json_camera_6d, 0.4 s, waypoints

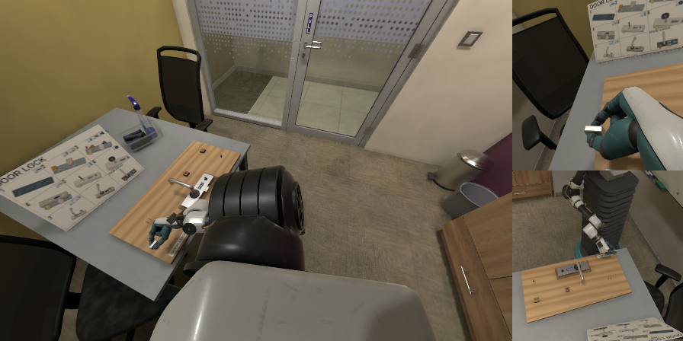R -382 275 661, -45 89 2, -84 -43 34, 0, tips 15 36 124, 17 57 126, 6 45 63, -10 42 56, -22 41 51. Base. Head -83 51. Camera 796, 0 -63 -78
{"arm": {"position": [-0.382, 0.275, 0.661], "rotation": [-0.310, -0.140, -0.940, -0.838, -0.428, 0.340], "gripper": 0.000, "thumb": [0.015, 0.036, 0.124], "index": [0.017, 0.057, 0.126], "middle": [0.006, 0.045, 0.063], "ring": [-0.010, 0.042, 0.056], "little": [-0.022, 0.041, 0.051]}, "base": [0.000, 0.000, 0.000], "head": [-1.452, 0.886]}

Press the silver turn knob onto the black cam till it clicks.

{"arm": {"position": [-0.382, 0.244, 0.623], "rotation": [-0.308, -0.142, -0.941, -0.838, -0.427, 0.339], "gripper": 0.000, "thumb": [0.017, 0.051, 0.118], "index": [0.019, 0.042, 0.120], "middle": [0.006, 0.045, 0.063], "ring": [-0.010, 0.043, 0.056], "little": [-0.021, 0.041, 0.051]}, "base": [0.000, 0.000, 0.000], "head": [-1.451, 0.886]}
